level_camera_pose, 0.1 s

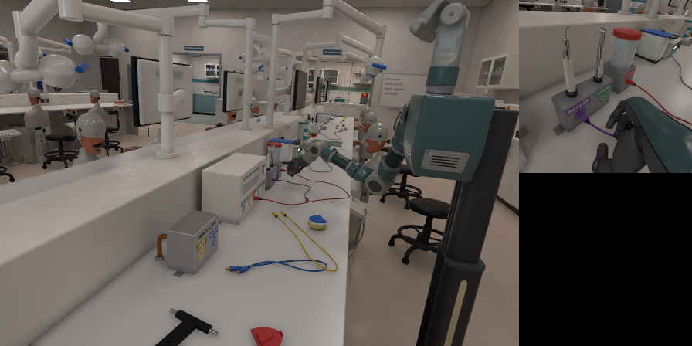R 172 437 1543, -48 87 -8, -16 0 99, 13, tips 17 27 106, 17 67 107, 6 43 74, -10 40 66, -22 40 59. Base. Camera 1385, 2 27 96, 100 -6 0
R543609636452587492484500599013t500500500i500500500m500500500r500500500l500500500 B500500500

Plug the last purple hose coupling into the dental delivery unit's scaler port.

R547608632456588481461500592013t500499500l501499501
